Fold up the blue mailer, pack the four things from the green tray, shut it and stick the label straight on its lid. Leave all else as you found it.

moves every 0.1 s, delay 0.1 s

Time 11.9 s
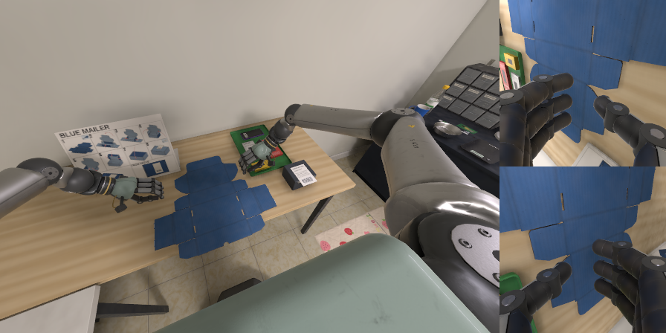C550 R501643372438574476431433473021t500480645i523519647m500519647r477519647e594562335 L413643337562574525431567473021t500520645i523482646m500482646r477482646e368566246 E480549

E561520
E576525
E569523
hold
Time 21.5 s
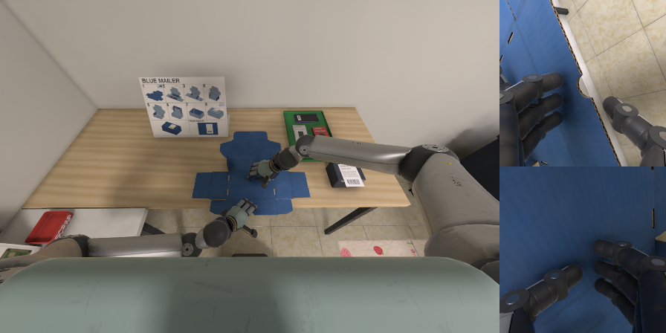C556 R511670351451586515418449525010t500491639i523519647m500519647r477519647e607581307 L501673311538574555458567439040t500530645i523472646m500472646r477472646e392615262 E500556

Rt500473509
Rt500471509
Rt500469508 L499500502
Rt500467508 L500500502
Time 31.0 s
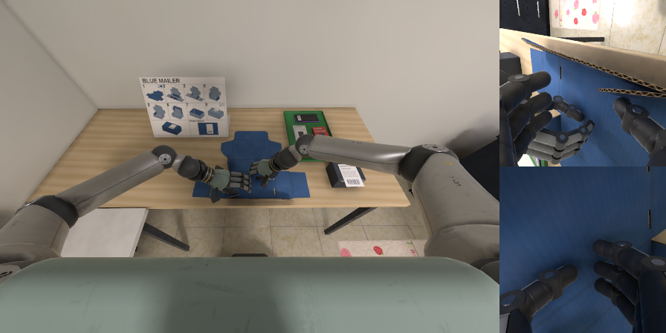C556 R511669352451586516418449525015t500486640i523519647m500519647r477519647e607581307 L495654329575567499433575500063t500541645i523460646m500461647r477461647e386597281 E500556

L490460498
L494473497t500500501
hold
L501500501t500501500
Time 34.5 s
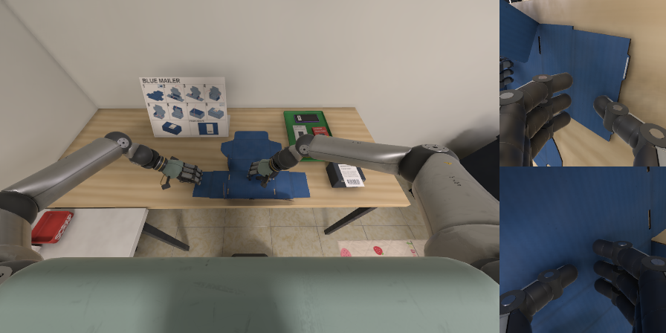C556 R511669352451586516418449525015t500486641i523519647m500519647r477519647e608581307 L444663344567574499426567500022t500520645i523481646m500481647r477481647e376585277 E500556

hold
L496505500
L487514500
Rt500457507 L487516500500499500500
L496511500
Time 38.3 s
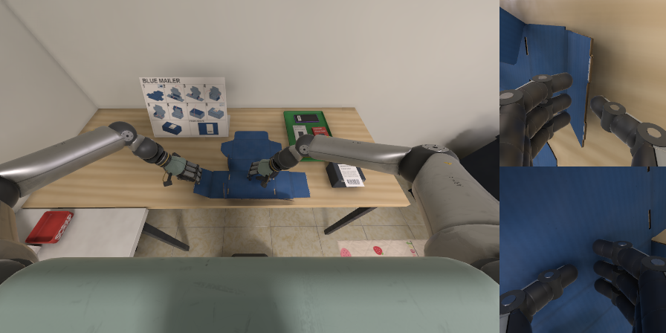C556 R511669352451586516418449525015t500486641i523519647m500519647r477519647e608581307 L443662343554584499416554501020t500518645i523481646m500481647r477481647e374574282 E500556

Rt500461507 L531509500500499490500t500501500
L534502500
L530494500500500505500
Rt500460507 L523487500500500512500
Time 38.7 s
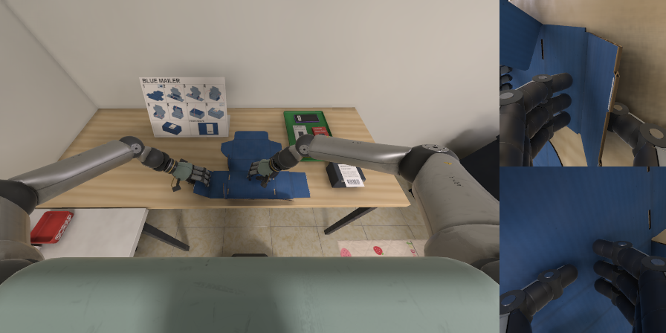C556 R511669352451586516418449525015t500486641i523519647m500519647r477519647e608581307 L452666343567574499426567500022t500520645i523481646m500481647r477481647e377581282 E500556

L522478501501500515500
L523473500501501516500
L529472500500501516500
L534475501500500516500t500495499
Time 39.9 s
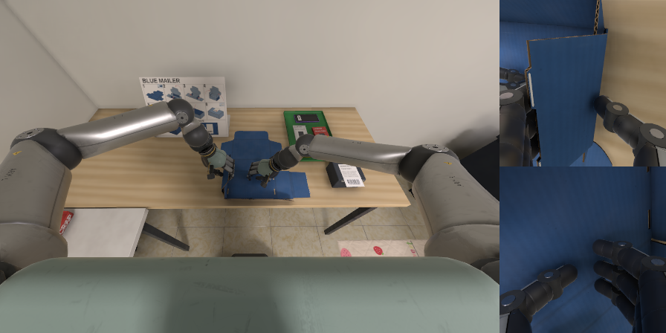C556 R511669352451586516418449525015t500486641i523519647m500519647r477519647e608581307 L479648343528596500404528501022t500520645i523481646m500481647r477481647e397570308 E500556

R503514496t500454505i500506500m500506500r500506500 L457473502499500492500e457476471
R503507496t500449503i500509500m500509500r500509500 L461471501499499487500e457483465
R506499495t500446501i500511500m500511500r500511500 L482477500499500484500t500501500e469495469
R516488492499498501500t500448498i500512500m500512500r500512500 L516489503500500489500
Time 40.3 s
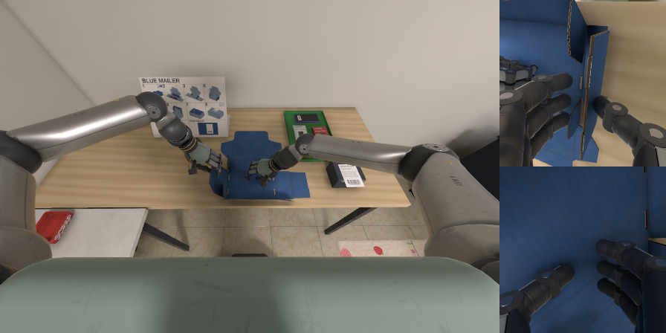C556 R511668351451586516418448525026t500479643i523523647m500523647r477523647e608580307 L466639343538592500408538500020t500519644i523481646m500481647r477481647e383563297 E500556

R525479490500496504500t500453495i500512500m500512500r500512500 L545502506500500495500t500502501
R533470488500494507500t500465493i500510500m500510500r500510500e534481480 L559509507
R532462488501493508500t500493498 L559510507500500499500
R528462481501492508500t500521503 L554510506501500499500
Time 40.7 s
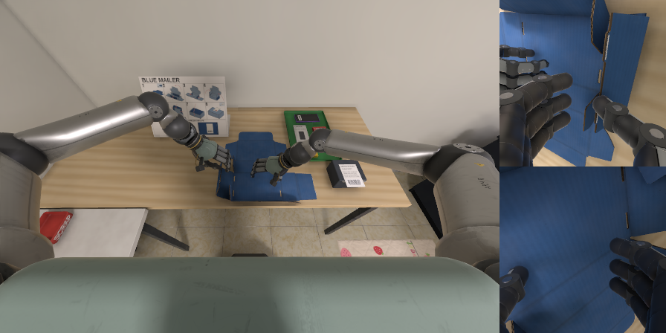C556 R519658347447584513419445521088t500431642i523537647m500537647r477537647e618574300 L480638345548588499412548500022t500520645i523481646m500481647r477481647e388566300 E500556

R524467472501492508500t500529505 L550514505t500501500
R519478461501492508500t500525503 L537527503501500499500
R515489454501493508500 L521542502
R512494451500493508500 L507552501
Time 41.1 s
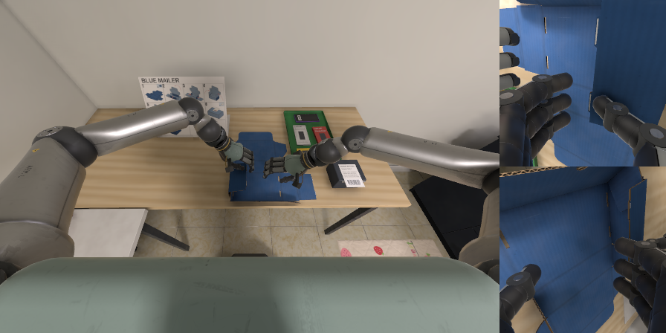C556 R530644336436576508424435510071t500451645i523540647m500540647r477540647e633567286 L502645348549587499413549501019t500517644i523481646m500481647r477481647e403573310 E500556

R510496452500493508500 L499556498t500512505
R509504458500493507500t500502500 L498554496499500500500t500523512
R498501513499501498500 L501502503500500500500t500531515i500502500m500503499r500502499
Lt500536516i500503500
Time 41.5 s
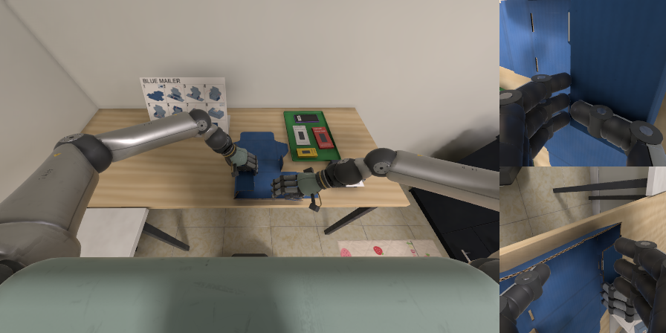C556 R535643316427569502431427502065t500457645i523540647m500540647r477540647e642566272 L504653351551586501414550501001t500498632i523480646m500479647r477480647e407578312 E500556

Lt500538514m500502500r500501500
L496510497499500500500t500538511i500501500
Lt500541511
L495512497t500542509
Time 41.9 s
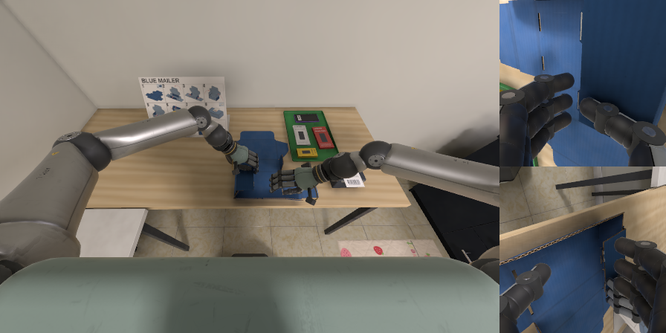C556 R533642323430572504429430505064t500458645i523540647m500540647r477540647e639567276 L506650351551586501414551501007t500507640i523483646m500482647r477482647e407576311 E500556

L494512497t500543508
L494512497t500543507
L493512497t500544507
L493511497t500544507
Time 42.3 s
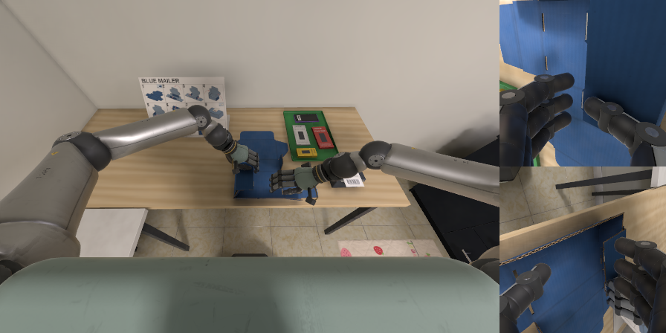C556 R533642323430572504429430505064t500458645i523540647m500540647r477540647e639567276 L506649351552585501415552501011t500511641i523482646m500482647r477482647e406576311 E500556

Lt500544506
L492511497
L492511497t500543505
L492511497
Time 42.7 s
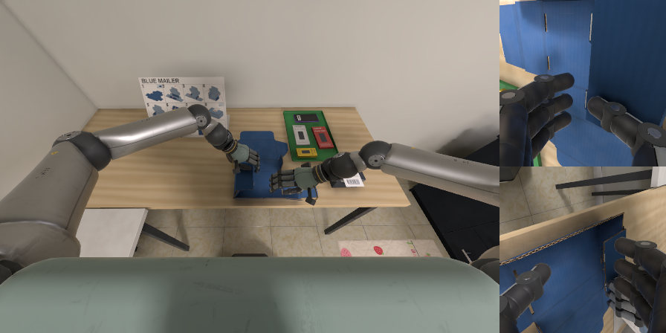C556 R533642323430572504429430505064t500458645i523540647m500540647r477540647e639567277 L506649351552585501415552501014t500514642i523482646m500482647r477482647e406576312 E500556

L492510497
R502500497501500501500 L491507497
R508499492501499501500 L491502497
R513498488500498502500 L494494497t500534504
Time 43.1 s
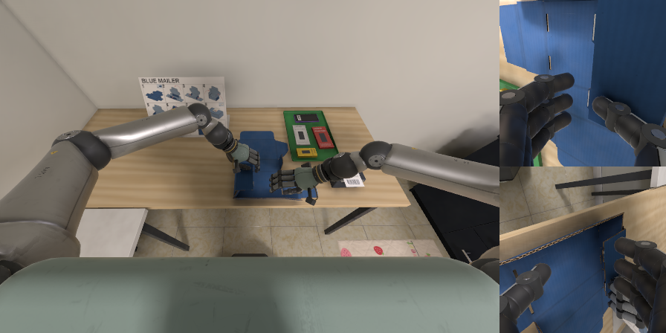C556 R533642323430571504429430505064t500458645i523540647m500540647r477540647e639567275 L506648351552585501415552501020t500519643i523482646m500482647r477482647e406576312 E500556

R514498487500497502500 L496486498t500530503
R514498486500498502500 L498478499t500521501
R513498486500498502500 L500472499t500508500
R513498486500497502500 L501469499t500495500
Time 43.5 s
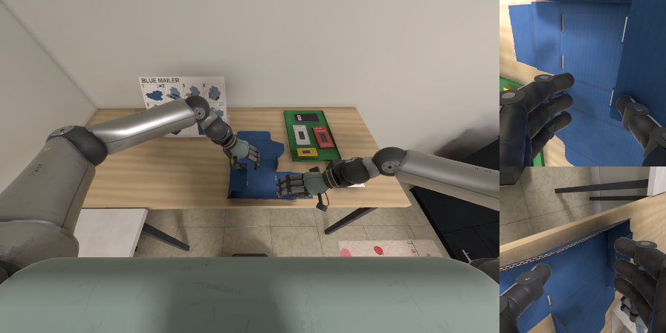C556 R540641316428569502431428502064t500458645i523540647m500540647r477540647e643564267 L506641350551586500414551501048t500548648i523482646m500482647r477482647e406572312 E500556

R514499486500497502500 L502469499t500487500
R511499489500498502500 L501476499t500482499e502486504
L500489499t500478498e501492502
R500500499 L499498499t500481497e501497501
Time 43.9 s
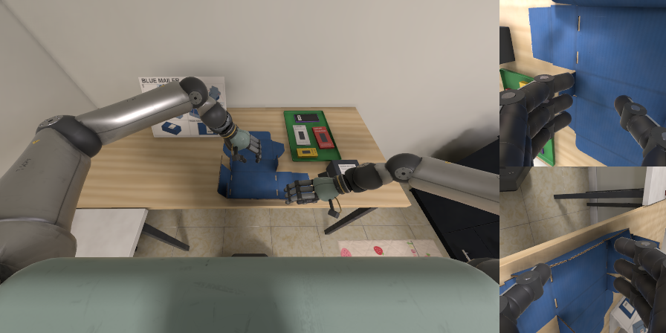C556 R545641312426567500433426500064t500458645i523540647m500540647r477540647e646561260 L507629350551586501414551501043t500543648i523482646m500482647r477482647e406566313 E500556

Lt500486497
hold
hold
L499499498
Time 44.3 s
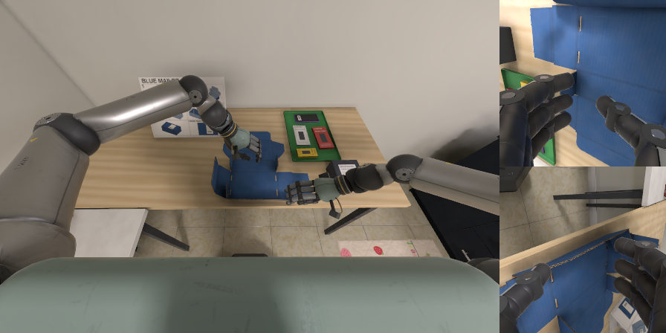C556 R546641311425567499433425500064t500458645i523540647m500540647r477540647e646561260 L507629350551586500414551501022t500522645i523482646m500482647r477482647e406566313 E500556

L498499497t500498500
R499500499 L497499497t500499500
hold
hold
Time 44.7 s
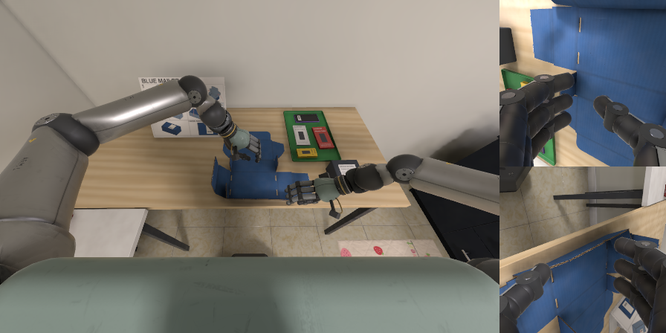C556 R546641311425567499433425500064t500458645i523540647m500540647r477540647e646561260 L506628350551586500414551501021t500520645i523482646m500482647r477482647e405566313 E500556

hold
R488500498500501500500 L499524498
R478502496500502500500 L499548497
R480507498 L498558496
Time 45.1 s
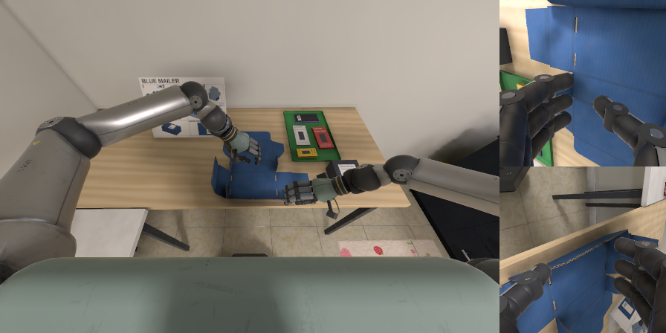C556 R543641311425567500433425500064t500458645i523540647m500540647r477540647e645562261 L506635349551586500414551501020t500520645i523482646m500482647r477482647e405568313 E500556

R488512500 L498556497500500501500
R495514501 L499554497
R498515502 L500548497
R499515502 L499536497
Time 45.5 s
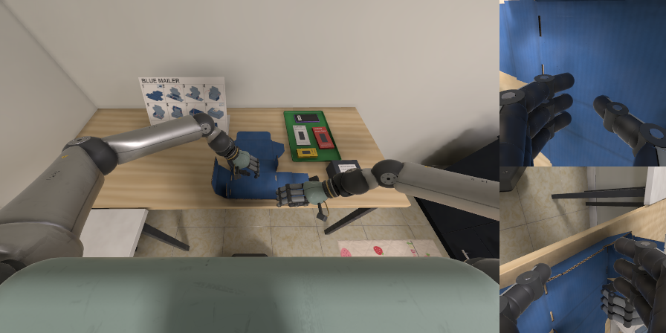C556 R539647311426567500433426501064t500458645i523540647m500540647r477540647e644566265 L506660348550587500413550501020t500520645i523482646m500482647r477482647e408580310 E500556

R499515502e496505508 L499520498e504507499
R500515502 L497512499
R499515503 L496510499500501500500
R499516503 L497512499
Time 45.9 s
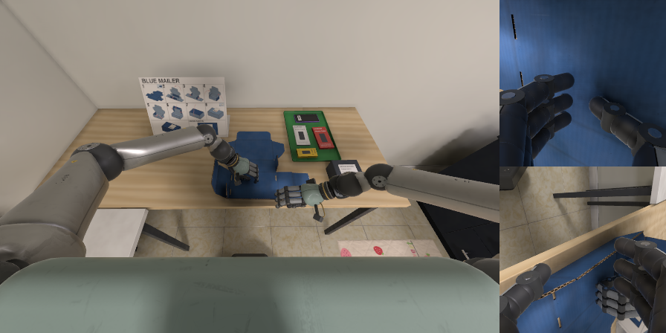C556 R539654313425567501433425501064t500458645i523540647m500540647r477540647e642568268 L506668349550587500413550501015t500514643i523482646m500482647r477482647e410584309 E500556

R500515503 L498512499t500508504
R500509502 L500510499t500512506
L501509498t500516507
Lt500519508
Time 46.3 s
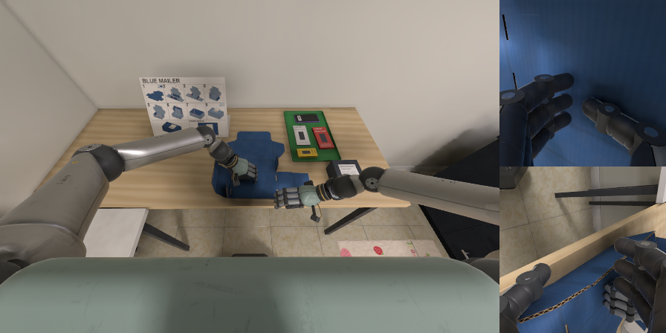C556 R539659314425567501433425501064t500458645i523540647m500540647r477540647e641571271 L505670349550587500413550502009t500508640i523482646m500482647r477482647e410585309 E500556

Lt500522509
Lt500524509
Lt500526509
R501499501 Lt500528509
Lt500530509
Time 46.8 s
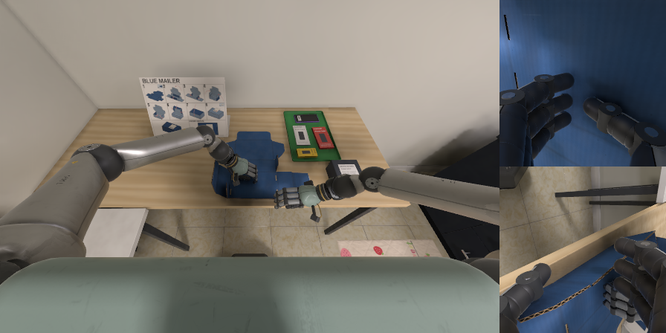C556 R539659314426567501433426501064t500458645i523540647m500540647r477540647e641571271 L505669349550587500413550502010t500510641i523482646m500482647r477482647e410585310 E500556

Lt500532508
Lt500533508
Lt500534507
Lt500534507
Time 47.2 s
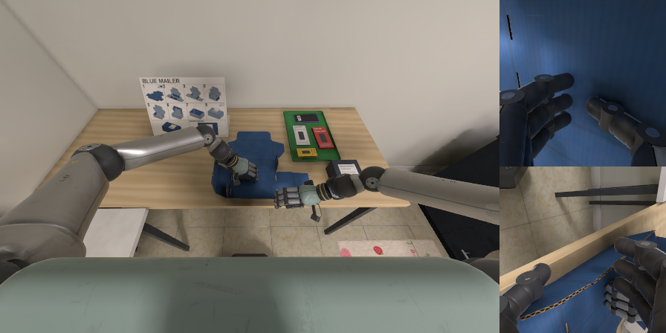C556 R539659315426567501433426501064t500458645i523540647m500540647r477540647e641571271 L505669349550586500414550502013t500512642i523482646m500482647r477482647e410585310 E500556

R503500505 Lt500534507
R508500513500501500500 Lt500534507
R509499519 Lt500534507
R507499522 Lt500535507
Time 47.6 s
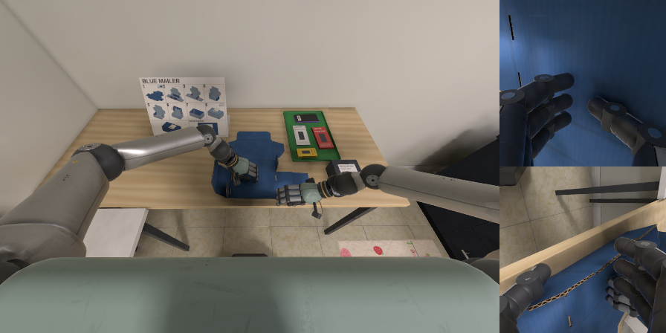C556 R541659318425567501433425501064t500458645i523540647m500540647r477540647e641571272 L506668350550586500414550502014t500514642i523482646m500482647r477482647e410585310 E500556

R502498524
R496495525 Lt500536507
R491492523
R486492520
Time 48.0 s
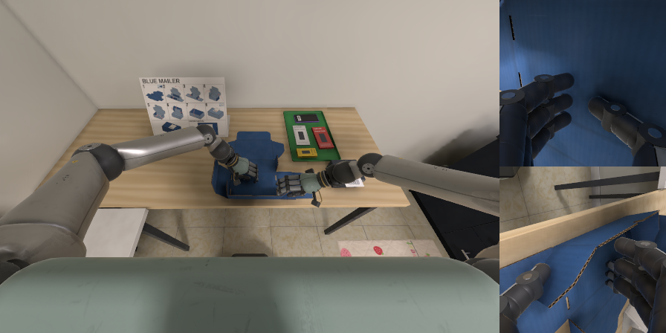C556 R541658327425566501434425501064t500458645i523540647m500540647r477540647e638572277 L506668350550586500414550502015t500515642i523482646m500482647r477482647e410584310 E500556

R482494515
R479494512t500501500e490501517 Lt500536506
R477496507t500502500
R474498501
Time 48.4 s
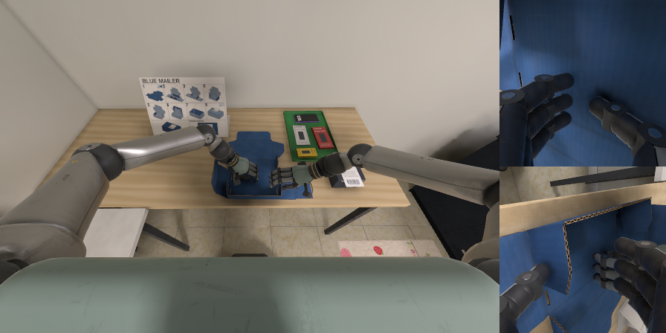C556 R533654335425567501433425501065t500457645i523540647m500540647r477540647e634573283 L506668350550586500414550502015t500515643i523482646m500482647r477482647e410584310 E500556

R475500496 Lt500536506
R477502492
R481504489t500502499 Lt500537506
R486505489
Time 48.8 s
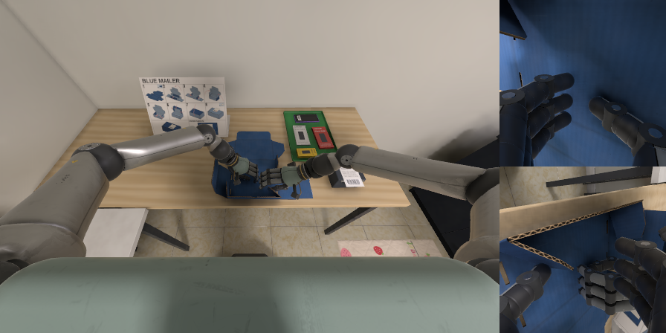C556 R523655332425567501433425501064t500458645i523540647m500540647r477540647e630576288 L506668349550586500414550502016t500515643i523482646m500482647r477482647e410584310 E500556

R490504490
R493503492500500500500t500501500
R496503495
hold
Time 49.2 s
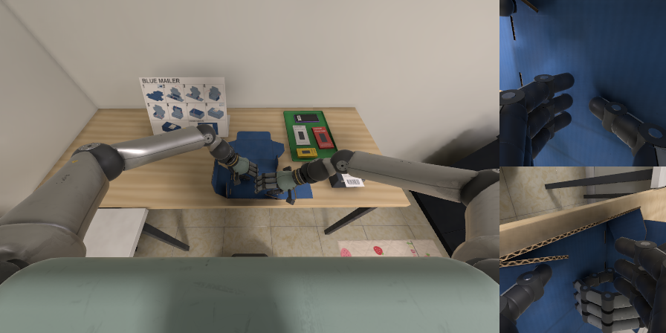C556 R519656328426567502433426501063t500459644i523540647m500540647r477540647e629578288 L506668349550586500414550502016t500515643i523482646m500482647r477482647e410584310 E500556

R502495501 Lt500537505
R506486504t500499501 Lt500538505
R509474503
R510462496
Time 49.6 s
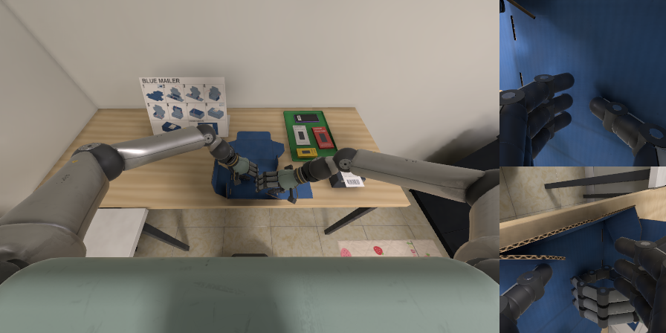C556 R521652329426567502433426501063t500459645i523540647m500540647r477540647e630577287 L506668349551586500414551502017t500516642i523482646m500482647r477482647e410584310 E500556

R508465494
R504483497 Lt500536506
hold
hold
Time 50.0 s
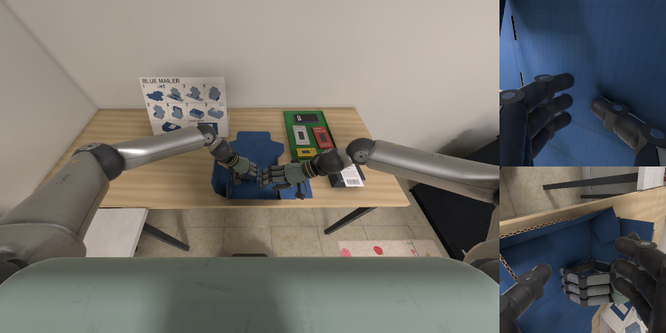C556 R524641327426567502433426501063t500459645i523540647m500540647r477540647e635571284 L506668350550586500414550502017t500517642i523482646m500482647r477482647e410584311 E500556

Lt500535506
R499500500
R498500500
Lt500534506
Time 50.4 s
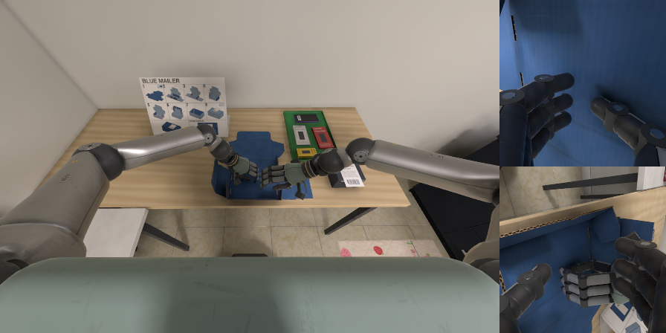C556 R524641327425567502433425501063t500459645i523540647m500540647r477540647e634571284 L506668350550586500414550502017t500517642i523482646m500482647r477482647e410584310 E500556

hold
hold
R512496524502498501500t500497500i500504500m500504500r500504500e499492505
R526492548504496502500t500493500i500507500m500507500r500507500 Lt500533506
R531491558505496503500t500490500i500510500m500510500r500510500
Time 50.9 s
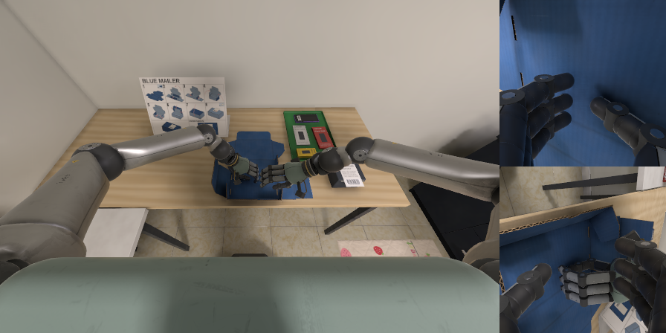C556 R525641331425566502434425499064t500458645i523540647m500540647r477540647e634569285 L506668350551586500414551502017t500517642i523482646m500482647r477482647e410584311 E500556

R528493558505496503500t500488500i500511500m500511500r500511500
R516496561505496502500i500509500m500509500r500509500
R501501562505496502500 Lt500532506
R485506561505496502500e457501546
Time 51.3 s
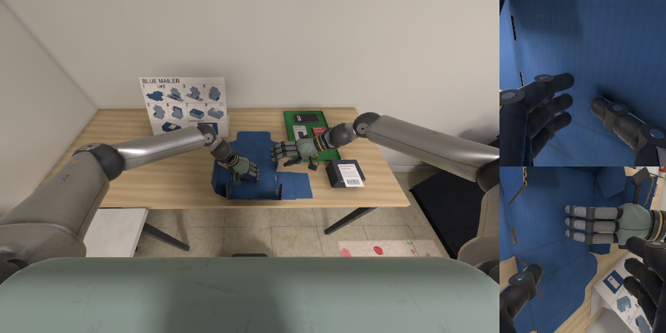C556 R537637357422562501438422490087t500447646i523552647m500552647r477552647e628568293 L506668350550586500414550502017t500517642i523482646m500482647r477482647e410584310 E500556

R476512556505496502500 Lt500532507
R477521543504497502500 Lt500532507
R484530526503499501500 Lt500532507
R492536509502500500500
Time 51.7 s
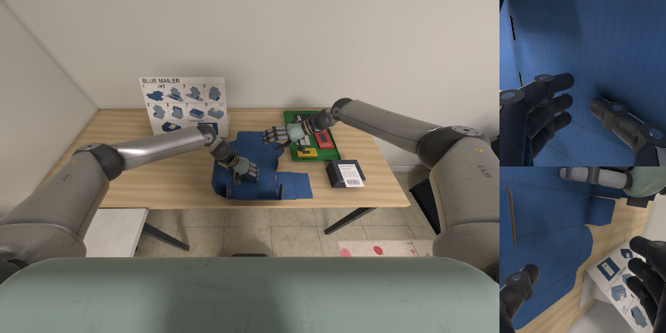C556 R529643380419559500443421481091t500445645i523554647m500554647r477554647e609570310 L506668349550586499414550502016t500515642i523482646m500482647r477482647e410584310 E500556

R498536499
R501523497
hold
hold
